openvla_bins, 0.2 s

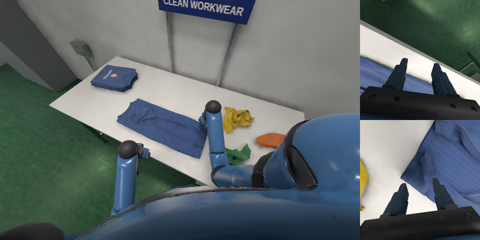R 162 38 825, -1 44 90, -93 33 -17, 51. L -206 196 710, -1 35 94, -100 -8 2, 51. Base. Head -15 56. Camera 1615, 0 -56 -83

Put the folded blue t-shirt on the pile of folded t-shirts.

129 127 133 125 143 152 144 164 122 133 129 134 135 137 128 128 128 128 128
